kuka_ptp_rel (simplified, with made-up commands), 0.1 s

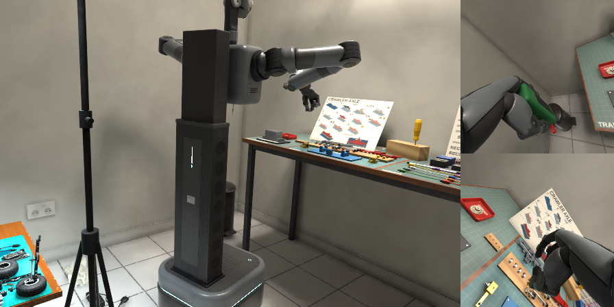R joints 79 81 -92 137 38 -76 87, 526 -201 994, 6 -23 -97, 99 -7 8, 8, tips 17 29 108, 25 63 109, 6 44 75, -13 40 67. L joints 68 105 -57 127 -105 71 -114, 479 278 1075, 0 1 -100, -94 -33 -1, 35, tips 18 -18 123, 26 -70 124, 6 -69 125, -16 -87 121. Torso joints 661. Base. Camera -1190 -970 1135, 78 59 -21, 61 -79 5

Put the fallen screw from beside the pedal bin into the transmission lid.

R: PTP_REL {A1 -0.01, A2 0.05, A3 0.00, A4 0.04, A5 -0.02, A6 0.02, A7 0.00}
R: GRIP(7.5)
L: PTP_REL {A1 -0.03, A2 0.12, A3 0.00, A4 0.07, A5 0.03, A6 -0.07, A7 -0.01}
L: GRIP(20.2)
SET_base({forward 0.0, left 0.0, turn_left 2.74})
